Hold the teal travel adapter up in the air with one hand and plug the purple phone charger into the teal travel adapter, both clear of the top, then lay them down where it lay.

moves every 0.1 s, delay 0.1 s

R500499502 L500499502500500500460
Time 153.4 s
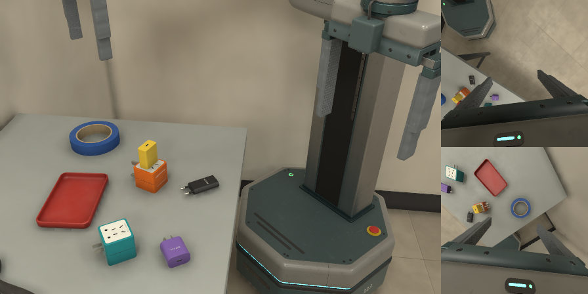C534 R432583470500600500440500580128e439532554 L546581385500600500560500420128e623548397

L495502502500498500460
L488506502500494500460e490496498
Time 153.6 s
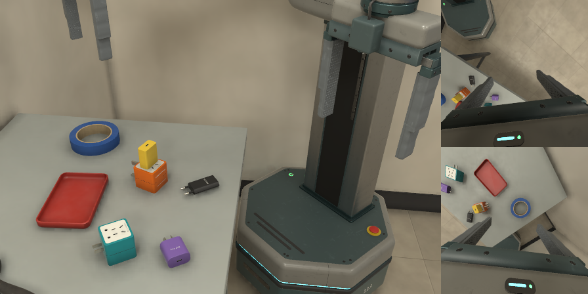C534 R432583470500600501440500580128e439532554 L546582385500600500561500421091e623548397

R501499501 L479513502500488500462e484492497
L471518502500484500500e481491497
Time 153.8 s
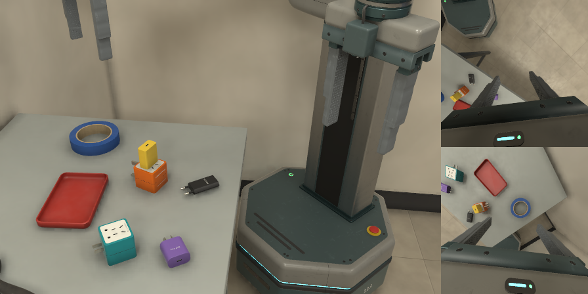C534 R433583470500600501440500580128e439532554 L543584386500600500565500424053e621547397

L465522502499481500500e475493497
L462524503499479500500e469498497
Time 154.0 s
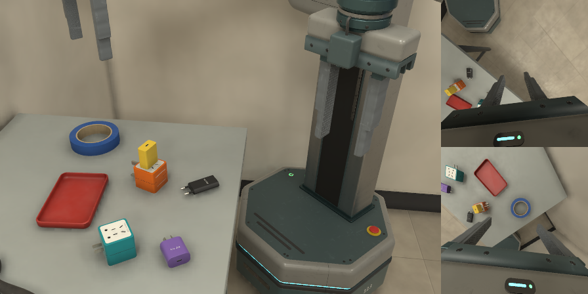C534 R433583470500600501440500580128e439532554 L538587386500600501572500430053e619546397

L461525502499478500500
L460526503500478501500
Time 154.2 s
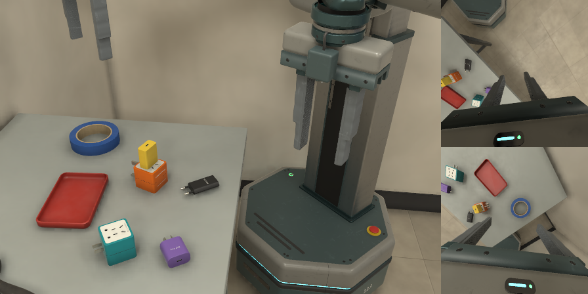C534 R433583470500600501440500580128e439531554 L531591386501600500580499440053e614545396

L459525502500478501500
L460526502499478501500
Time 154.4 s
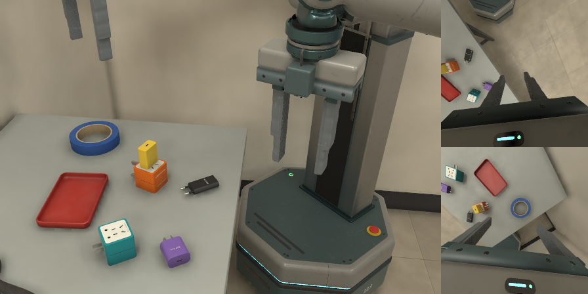C534 R433583470500600501440500580128e439532554 L522597386501600501589500455053e605547396

L460525503499478500500
L460525503499478500500
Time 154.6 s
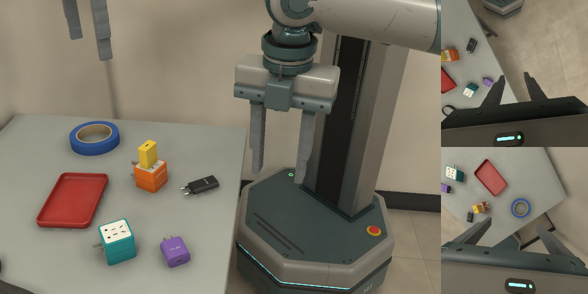C534 R433583470500600501440500580128e439532554 L517601387501600500594500465053e601549396

L460526503499478501500
L460526502499478501500
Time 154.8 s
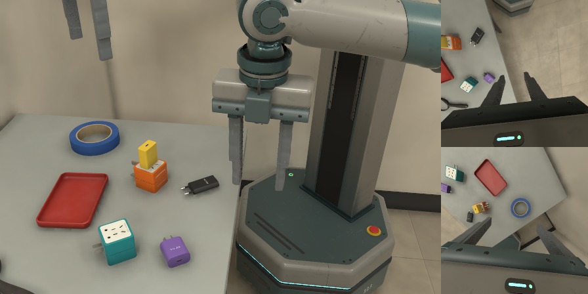C534 R433583470500600501440500580128e439532554 L507607387501600500598499481053e591552398

L460525502499478501500
L460525503499478500500
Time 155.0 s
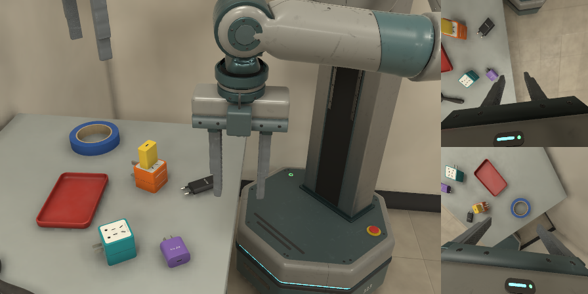C534 R433583470500600501440500580128e439532554 L502611387501600500600499492053e588553399

L460526503499478500500
L459526502499478501500
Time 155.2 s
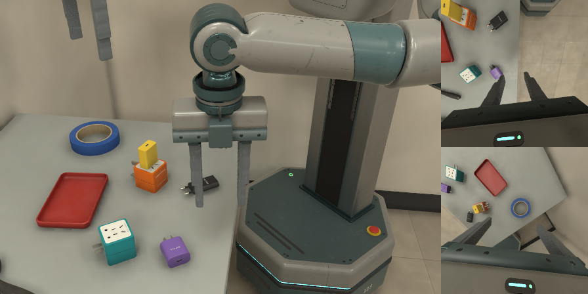C534 R433583470500600501440500580128e439532554 L495616388501600500600499506053e580555400

L461524502499479501500
L464523502499480501500
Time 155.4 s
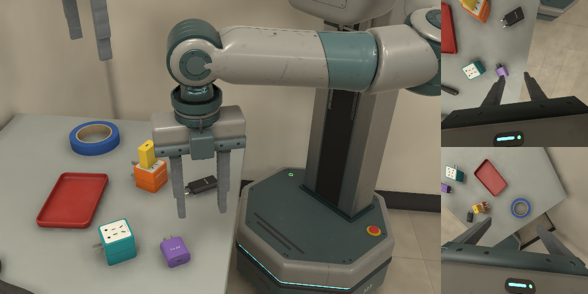C534 R433583470500600501440500580128e439532554 L487621388501600500598499519053e573557403

L470519503499483501500
L476515502499487501500
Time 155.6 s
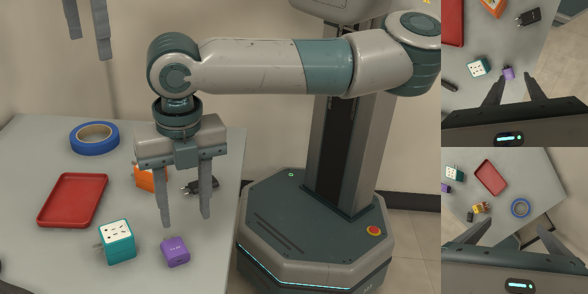C534 R432583470500600501440500580128e439532554 L480626389501600500594499534053e563560408

L485509501499492500500
L492503501
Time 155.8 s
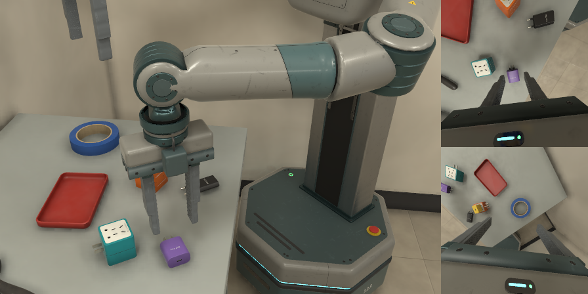C534 R432583470500600501440500580128e439532554 L477628389501600500592499539053e561561409

hold
L500498501500500501500
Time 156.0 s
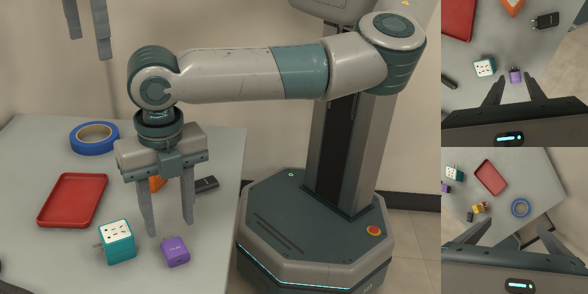C534 R432583470500600500440500580128e439532554 L475628389501600500591499540053e558561410

hold
hold
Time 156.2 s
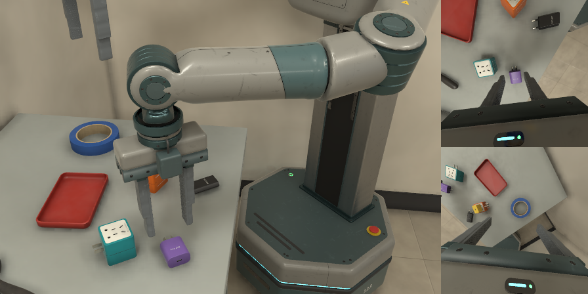C534 R433583470500600500440500580128e439532554 L475628389500600500591499540053e558561410

L501504502
L501513501
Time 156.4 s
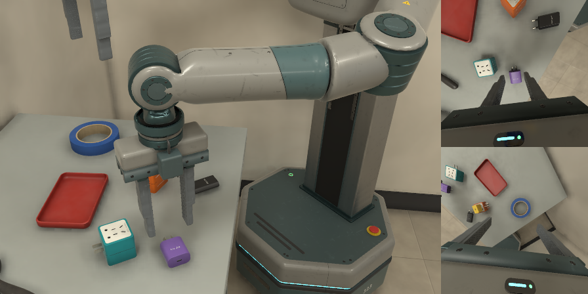C534 R433583470500600500440500580128e439532554 L475628389500600500591500540053e558561410

L501522501
L501527501500499501500
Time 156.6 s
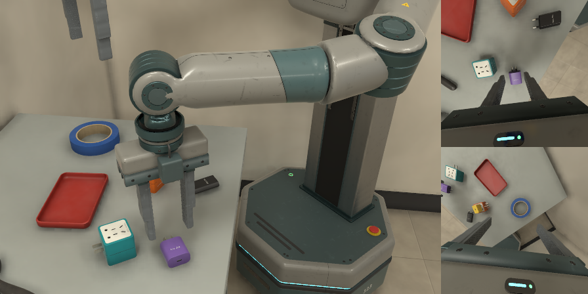C534 R433583470500600500440500580128e439532554 L476632389500600500591500540053e558563411

L501526501
L501523501
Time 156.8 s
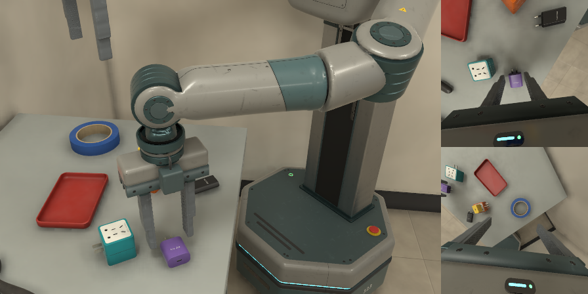C534 R432583470500600500440500580128e439532554 L475636389500600501591500541053e558564411

L500515501
L501508502
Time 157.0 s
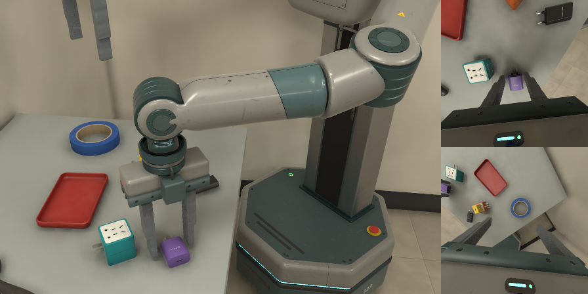C534 R433583470500600501440500580128e439532554 L476641389500600501591500541053e558566411

hold
L501499501499500500497
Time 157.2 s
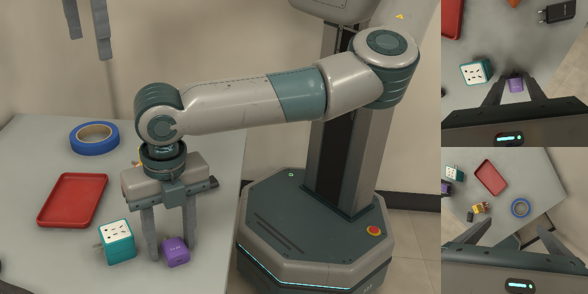C534 R433583470500600500440500580128e439532554 L476642389499600501591500541053e558568412

hold
L500498501500500500497
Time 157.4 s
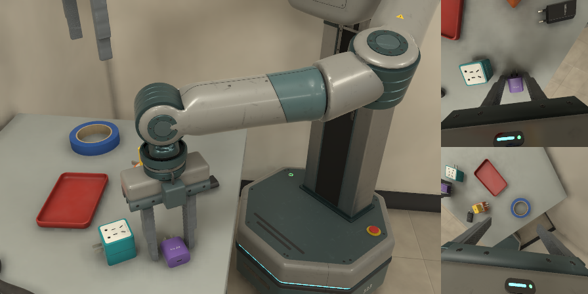C534 R433583470500600500440500580128e439532554 L476642389500600500591500541050e558568412

L500498501500500500460
L500498501500500500460
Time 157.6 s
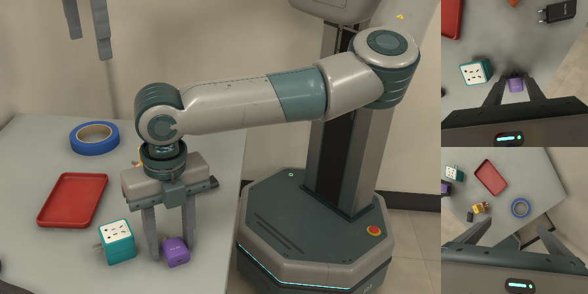C534 R433583470500600500440500580128e439532554 L476642389500600500591500541039e558568412

L501499502500500500490
L501499502500500500490
L501498502500500500490
L501491501
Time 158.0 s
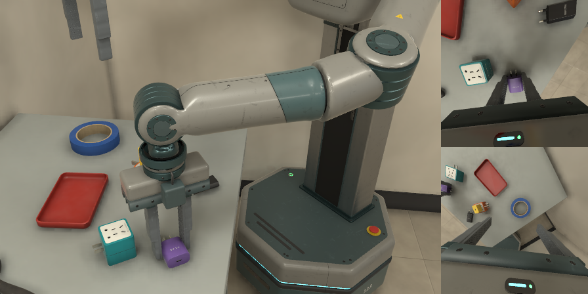C534 R433583470500600500440500580128e439532554 L475642389500600500591500541039e558568412

L501480501
L501467504500496500500
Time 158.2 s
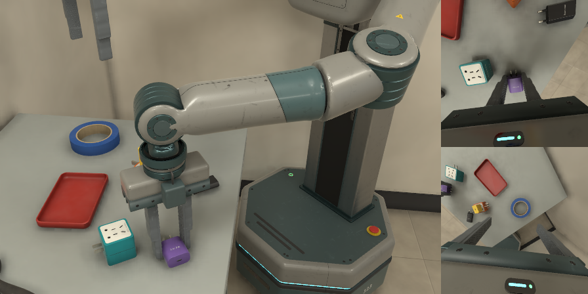C534 R433583470500600500440500580128e439532554 L476642389500600500591500541039e558567412

L502459510501490499500
L503459515502484498500
